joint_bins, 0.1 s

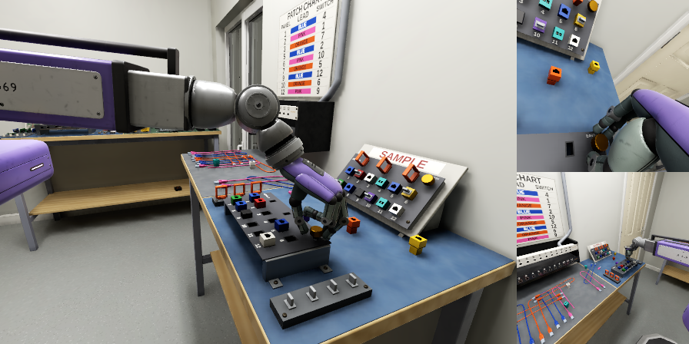R joints 10 85 60 -15 -51 25, 683 -134 63, -1 0 -100, 88 -48 -1, 24, tips 15 28 122, 24 66 123, 6 67 123, -8 31 77, -18 32 68. Torso joints 692. Base. Camera 488 -483 285, 23 93 -29, 97 -24 2

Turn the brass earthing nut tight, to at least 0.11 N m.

136 128 134 165 121 64 64 128 128 128 128 128 128 128 128 128 128 128 128 128 129 129 128 128 128 128
